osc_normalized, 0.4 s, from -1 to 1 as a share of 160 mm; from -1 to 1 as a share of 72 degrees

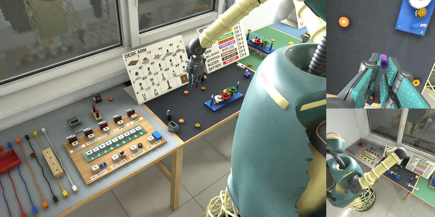R 676 25 159, 0 0 -100, -97 -23 0, 12. Base. Camera -362 565 1017, 71 -25 -66, -33 -94 0

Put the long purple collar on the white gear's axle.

[-0.066, -0.590, -0.017, 0.003, -0.004, 0.035, 0.96, 0.000, 0.000, 0.000]
